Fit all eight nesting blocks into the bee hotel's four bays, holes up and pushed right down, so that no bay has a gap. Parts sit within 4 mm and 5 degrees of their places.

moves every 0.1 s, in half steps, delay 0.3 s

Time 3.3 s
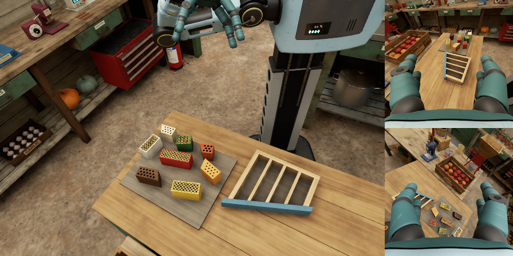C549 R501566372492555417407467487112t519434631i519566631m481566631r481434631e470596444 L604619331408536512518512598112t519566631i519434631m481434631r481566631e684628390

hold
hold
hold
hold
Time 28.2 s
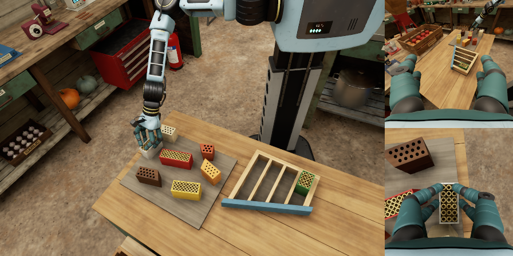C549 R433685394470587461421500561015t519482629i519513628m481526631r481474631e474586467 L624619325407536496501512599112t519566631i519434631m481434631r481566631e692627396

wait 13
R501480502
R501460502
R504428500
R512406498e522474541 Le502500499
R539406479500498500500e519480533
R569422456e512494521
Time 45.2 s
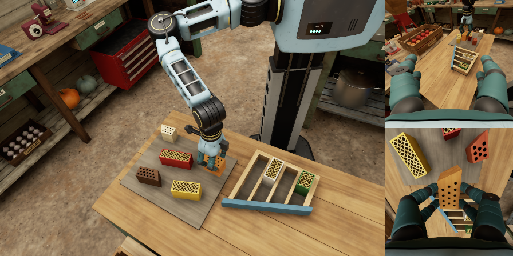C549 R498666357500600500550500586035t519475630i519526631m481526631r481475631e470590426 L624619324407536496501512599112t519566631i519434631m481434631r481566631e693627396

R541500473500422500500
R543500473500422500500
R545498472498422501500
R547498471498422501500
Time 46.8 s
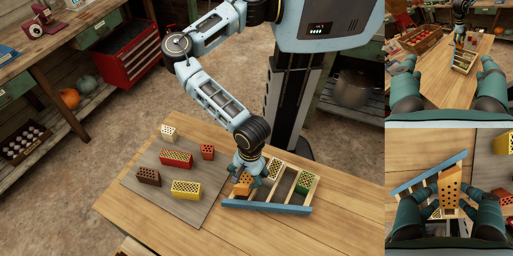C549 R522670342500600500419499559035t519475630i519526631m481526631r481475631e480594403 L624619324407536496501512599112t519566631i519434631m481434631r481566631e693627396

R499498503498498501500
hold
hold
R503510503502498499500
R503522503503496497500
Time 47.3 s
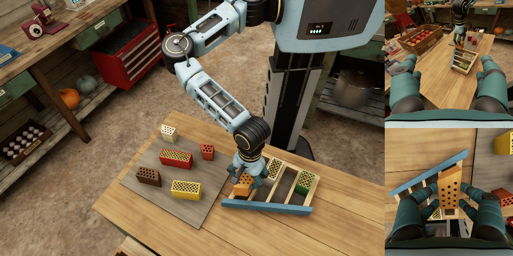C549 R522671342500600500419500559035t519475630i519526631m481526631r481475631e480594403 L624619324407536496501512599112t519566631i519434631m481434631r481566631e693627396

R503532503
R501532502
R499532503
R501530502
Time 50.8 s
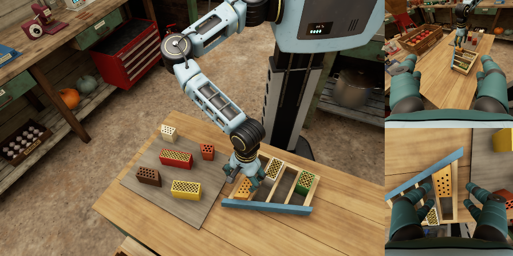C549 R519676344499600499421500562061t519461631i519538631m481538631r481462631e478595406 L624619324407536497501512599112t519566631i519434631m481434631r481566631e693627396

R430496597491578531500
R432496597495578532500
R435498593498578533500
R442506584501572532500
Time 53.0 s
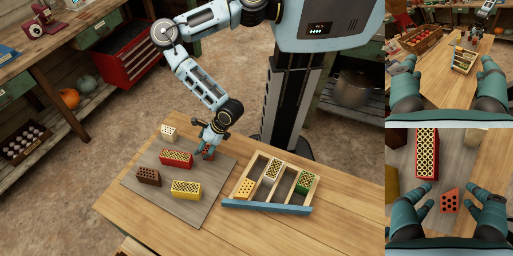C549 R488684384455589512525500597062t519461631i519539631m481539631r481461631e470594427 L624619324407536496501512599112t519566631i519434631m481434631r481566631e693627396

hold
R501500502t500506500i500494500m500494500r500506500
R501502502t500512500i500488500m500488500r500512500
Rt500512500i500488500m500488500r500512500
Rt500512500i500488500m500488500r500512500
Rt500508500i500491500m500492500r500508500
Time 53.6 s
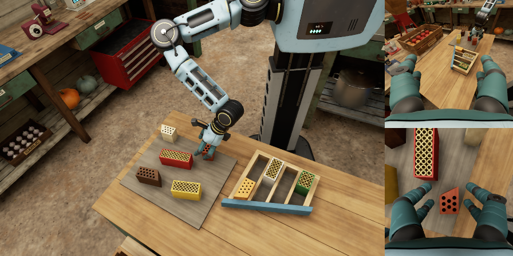C549 R488684384455589512525500597060t519462631i519538631m481538631r481462631e470595427 L624619324407536496501512599112t519566631i519434631m481434631r481566631e693627396

Rt500503499i500494499m500494499r500506499
Rt500504498i500491497m500489497r500511497
Rt500507497i500487495m500484495r500517495
Rm500484495
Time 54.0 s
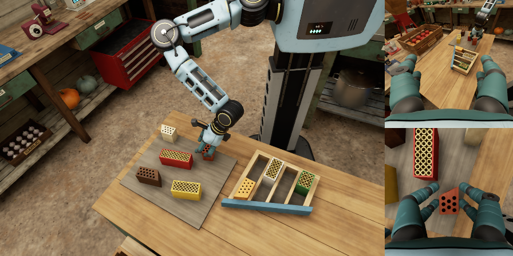C549 R488685385455589512525500597035t519475631i519526631m481527631r481473631e470595427 L624619325407536496501512599112t519566631i519434631m481434631r481566631e693627396

Rt500504499i500493498r500516495
hold
hold
hold
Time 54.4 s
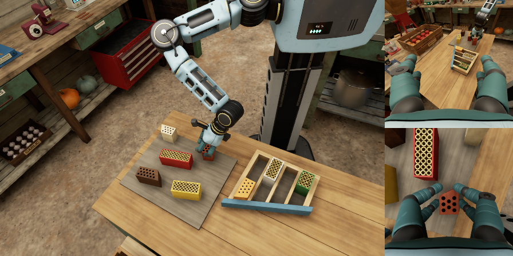C549 R488685385455589512525500597014t519483628i519513627m481525631r481474631e470595427 L624619324407536496501512599112t519566631i519434631m481434631r481566631e693627396

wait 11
R501482502
R501462502
R501434502
R506412498500496500500
R526408477500484500500
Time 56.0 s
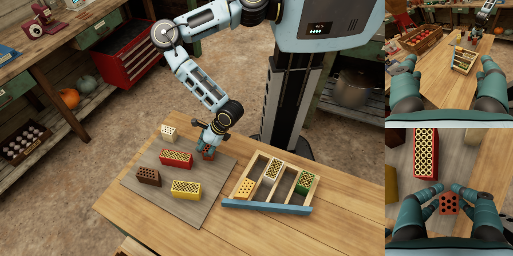C549 R488684385455589512525500597011t519484628i519511627m481525631r481474631e470595427 L624619324407536496501512599112t519566631i519434631m481434631r481566631e693627396

R547418454500470500500
R570446432501456502500e511504434
R583474419501448502500
R589492413501444502500
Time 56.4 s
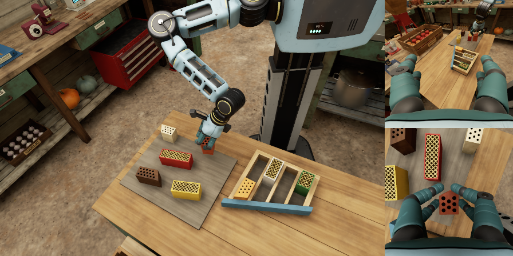C549 R489671383455589510522500598011t519484628i519511627m481525631r481474631e469591431 L624619325407536497501512599112t519566631i519434631m481434631r481566631e693627396

R592498411500444500500
R593498413499442498500
R594498415499442498500
R594498415499442498500
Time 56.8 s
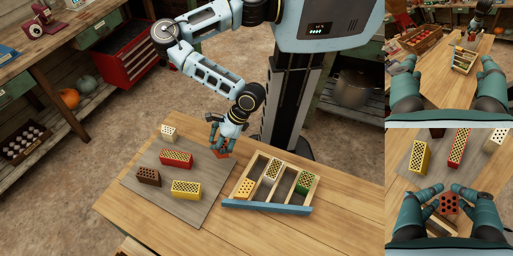C549 R503664370453588497493500600011t519484628i519511627m481525631r481474631e472593418 L624619324407536496501511599112t519566631i519434631m481434631r481566631e693627396

R596500414499442498500
R594500415499442498500
R594500415497442499500e553498437
R586500422497444499500
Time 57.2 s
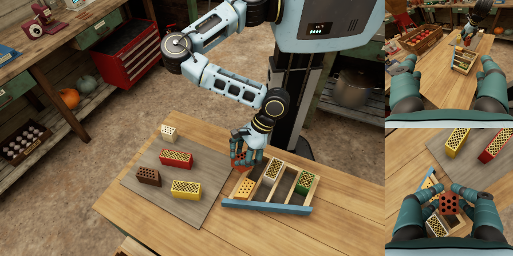C549 R520664354458589482459499591011t519484628i519511627m481525631r481474631e480595403 L624619325407536496501512599112t519566631i519434631m481434631r481566631e693627396

R576506430497446499500
R557514448499462498500
R537522467
R518522485
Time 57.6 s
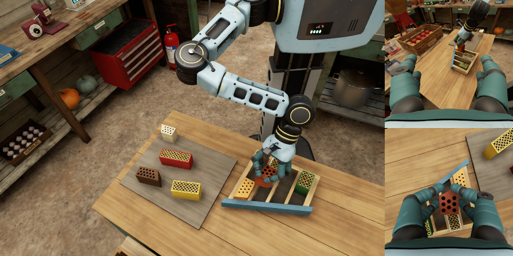C549 R536664338466589468430499571011t519484628i519511627m481525631r481474631e490596391 L624619324407536496501512599112t519566631i519434631m481434631r481566631e693627396

R507516495
R501508502
R500504504
hold
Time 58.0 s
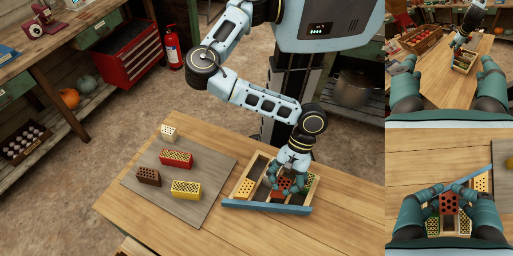C549 R545668330472589463419499559011t519484628i519511627m481525631r481474631e496597386 L624619324407536496501512599112t519566631i519434631m481434631r481566631e693627396

hold
hold
hold
hold
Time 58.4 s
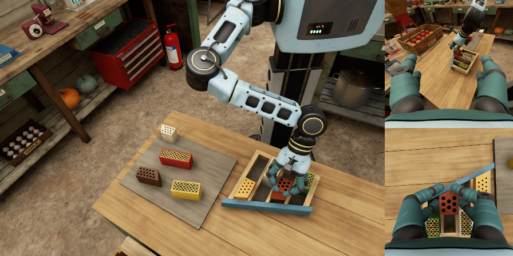C549 R545669330473589463419499559011t519484628i519511627m481525631r481474631e496598386 L624619324407536496501512599112t519566631i519434631m481434631r481566631e693627396

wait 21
R500510504499498498500
R500522504499498496500
R500530504
R499532503
R501530502
R501532502
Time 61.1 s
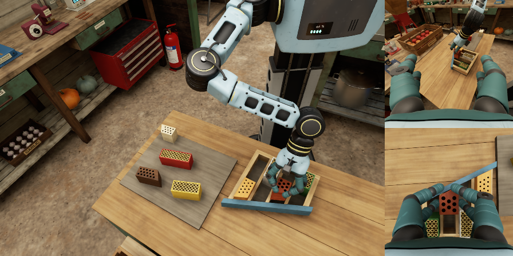C549 R545671331474589463419501558011t519484628i519511627m481525631r481474631e496599387 L624619324407536496501512599112t519566631i519434631m481434631r481566631e693627396

R501534502
R498538501
R498538501
R498532501
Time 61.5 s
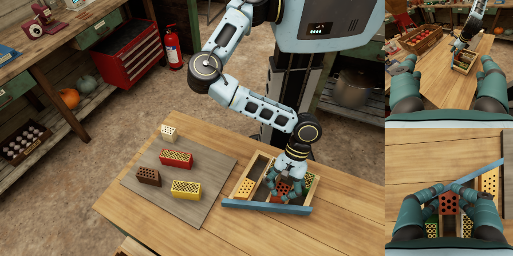C549 R545677331474589462419501558011t519484628i519511627m481525631r481474631e496601387 L624619324407536496501512599112t519566631i519434631m481434631r481566631e693627396

R499520503
R499510503
hold
hold
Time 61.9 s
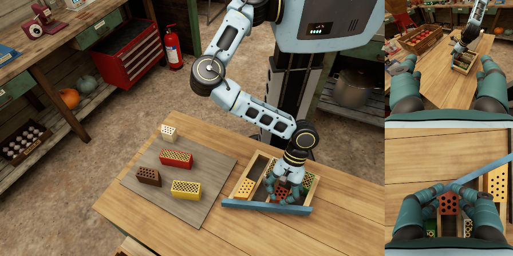C549 R545684330474589463419501558011t519484628i519511627m481525631r481475631e498604387 L624619324407536496501512599112t519566631i519434631m481434631r481566631e693627396

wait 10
Rt500499501i500502501m500486496r500514496
Rt500494502i500508502m500493498r500507498
Rt500488503i500516504m500501500r500499500
Rt500487502i500518503m500505500r500495500
Rm500505500r500495500
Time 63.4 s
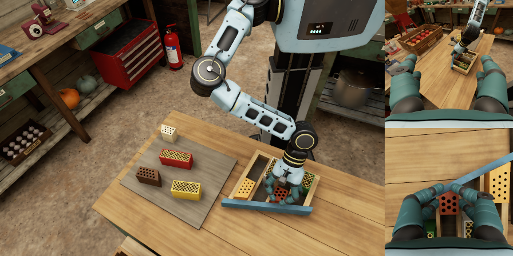C549 R545685330474589462419501558011t519484628i519511627m481525631r481475631e498605387 L624619324407536497501512599112t519566631i519434631m481434631r481566631e693627396

Ri500508501m500505500r500495500
Rm500502500r500498500
hold
hold
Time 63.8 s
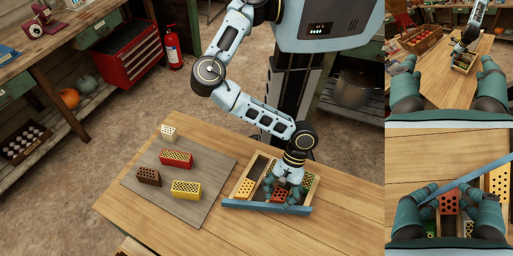C549 R545685330474589462419501558037t519472631i519525630m481528631r481472631e498605387 L624619324407536496501512599112t519566631i519434631m481434631r481566631e693627396

hold
R501482502t500491500i500509500m500508500r500492500
R497462503
R480440516500504500500
R462432534503510501500
R436444557501524502500
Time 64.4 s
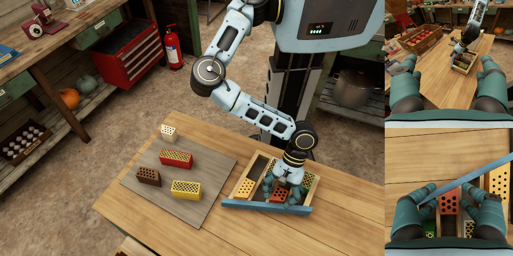C549 R545684331474589462419501558047t519468631i519532631m481532631r481468631e498605387 L624619324407536497501512599112t519566631i519434631m481434631r481566631e693627396

R415466573501540502500
R402486585501548502500
R397496589501548502500
R397500589501546502500e446482572
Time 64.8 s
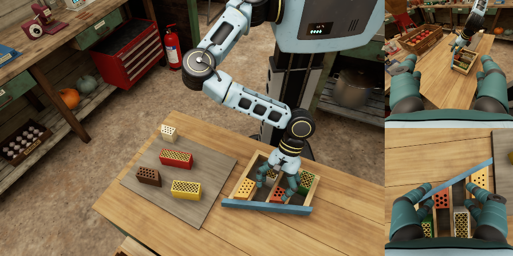C549 R541675334473589464421501561061t519461631i519539631m481538631r481462631e491600391 L624619324407536497501512599112t519566631i519434631m481434631r481566631e693627396

R398500591501544502500
R398500591501544502500
R398500591501544502500
R398500591501546502500
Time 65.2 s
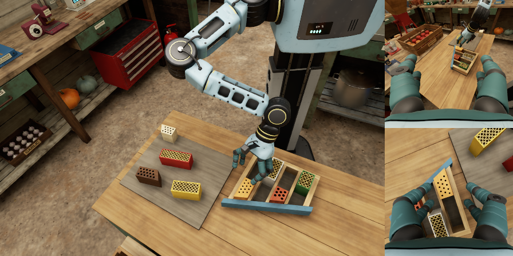C549 R521672350463589473442501582062t519461631i519539631m481539631r481461631e480597403 L624619324407536497501512599112t519566631i519434631m481434631r481566631e693627396

R398500591501546502500
R400500590501544502500
R400500590501544504500
R400500590501544504500
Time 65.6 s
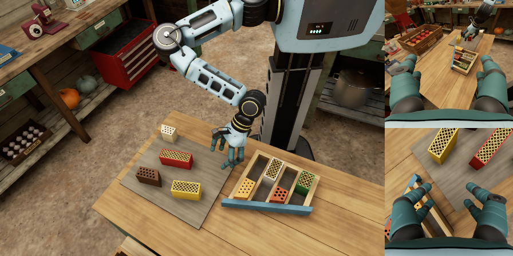C549 R503672365457589483466501594062t519461631i519539631m481539631r481461631e472594420 L624619325407536497501512599112t519566631i519434631m481434631r481566631e693627396

R400500590501546502500
R400500592503544501500
R402498591503544501500e507474581
R401498589501544502500e514478576
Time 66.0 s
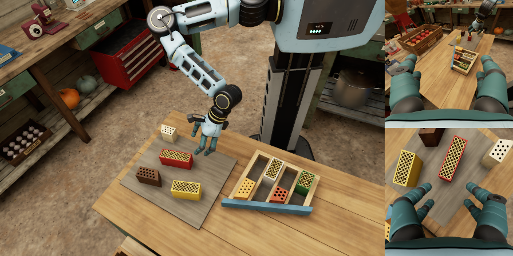C549 R484672381453588496493501600062t519461631i519539631m481539631r481461631e468588438 L624619325407536497501512599112t519566631i519434631m481434631r481566631e693627396

R403500588501546502500e515482567
R406510585501544502500
R418518576501542502500
R440528555501528502500
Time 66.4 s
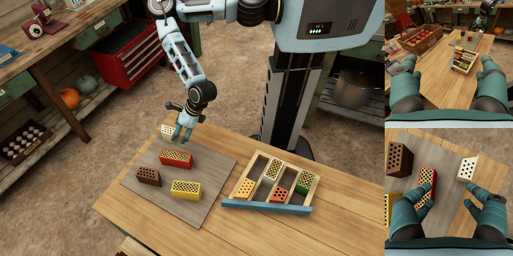C549 R466672397454588509520500598062t519461631i519539631m481539631r481461631e469583453 L624619325407536497501512599112t519566631i519434631m481434631r481566631e693627396

R465532533
R485524516
hold
hold
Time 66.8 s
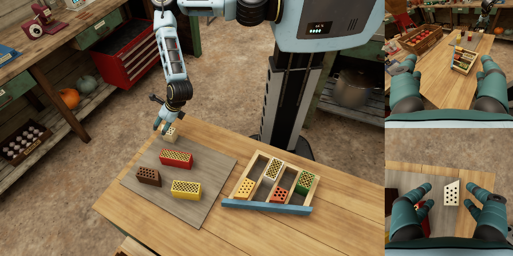C549 R451675410457588521544500590062t519461631i519539631m481539631r481461631e471581460 L624619325407536496501512599112t519566631i519434631m481434631r481566631e693627396

hold
hold
hold
hold
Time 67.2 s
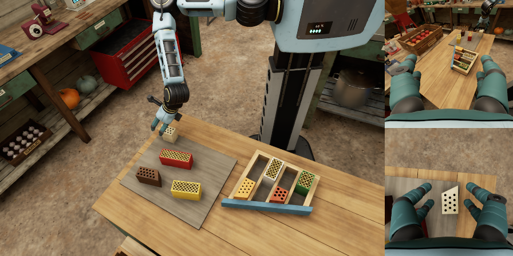C549 R448678412457588522545500589062t519461631i519539631m481539631r481461631e471581459 L624619324407536496501512599112t519566631i519434631m481434631r481566631e693627396

hold
R503500501
hold
R503498501
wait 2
R505512502
R505524502501498502500
R505532502
R503530503
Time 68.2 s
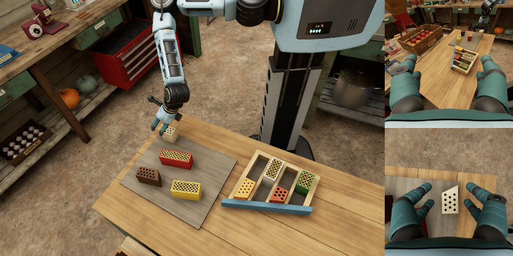C549 R449678412457588522545500589062t519461631i519539631m481539631r481461631e471581459 L624619325407536496501512599112t519566631i519434631m481434631r481566631e693627396

R503520503
hold
hold
hold
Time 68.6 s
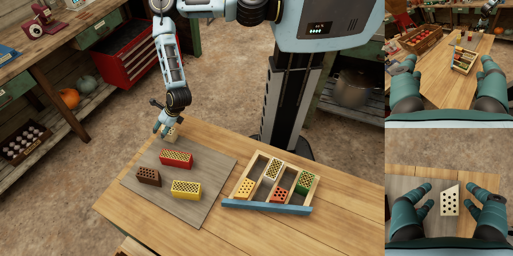C549 R449683412456587522544500590062t519461631i519539631m481539631r481461631e470582456 L624619324407536496501512599112t519566631i519434631m481434631r481566631e693627396

R501500502t500506500i500494500m500494500r500506500
R499500503t500512500i500488500m500488500r500512500
Rt500512500i500488500m500488500r500512500
Rt500512500i500488500m500488500r500512500
